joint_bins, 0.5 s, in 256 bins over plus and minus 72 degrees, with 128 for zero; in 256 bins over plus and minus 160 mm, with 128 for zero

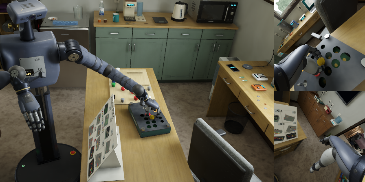R joints 85 29 -70 116 59 -93 65, 500 -34 352, 0 0 -100, 97 26 0, 96, tips 15 -12 123, 21 106 124, 4 106 125, -13 107 122, -28 104 102. L joints -22 46 29 95 19 -72 58, 349 661 67, 0 0 -100, -35 -94 0, 28, tips 15 -25 124, 23 -68 125, 6 -67 125, -10 -42 56, -22 -42 51. Torso joints 769. Base. Camera 1470 -32 1130, -74 38 -55, 41 91 7

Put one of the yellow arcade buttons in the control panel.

128 128 128 128 128 128 128 255 128 128 128 128 128 128 128 128 128 128 128 128 128 128 128 128 128 129 129 128 127 128 87 127 142 131 129 119 130 128 120 130 128 128 128 128 128 128 128 128 128 128
